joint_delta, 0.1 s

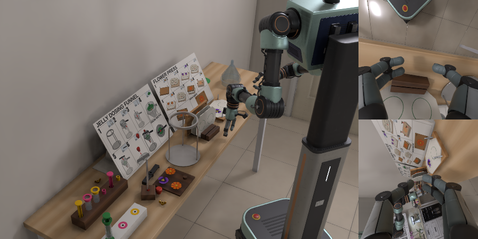R joints 19 -3 45 76 -80 72, 485 16 148, 4 97 -25, -12 -24 -96, 16, tips 0 -17 146, 12 16 146, -12 16 147. L joints -29 10 108 2 -82 -37, 237 311 50, -5 12 -99, -75 66 12, 52, tips 0 35 132, 12 -34 133, -12 -34 133. Torso joints 914. Base. Camera -1203 1132 1229, 77 -30 -56, -35 -93 1

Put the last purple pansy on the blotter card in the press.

R501500499500501500501t500500500i500500500m500500500 L418585505561572450500t500499499i500501500m500500500 B500500500
